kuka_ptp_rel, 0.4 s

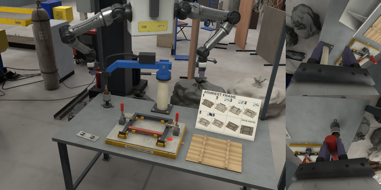R joints -10 72 -121 107 -58 -52 72, -199 -424 309, 3 8 -100, -95 32 0, 22. L joints 41 84 -117 133 18 -51 -28, 122 387 361, 1 3 -100, 95 -32 0, 56. Torso joints 750. Base. Camera 1858 -485 1157, -86 20 -46, 23 97 0

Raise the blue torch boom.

R: PTP_REL {A1 -0.98, A2 7.04, A3 -0.52, A4 10.78, A5 5.53, A6 -4.63, A7 -9.45}
R: GRIP(0.2)
L: PTP_REL {A1 0.05, A2 -0.04, A3 0.04, A4 -0.02, A5 0.07, A6 -0.01, A7 -0.03}
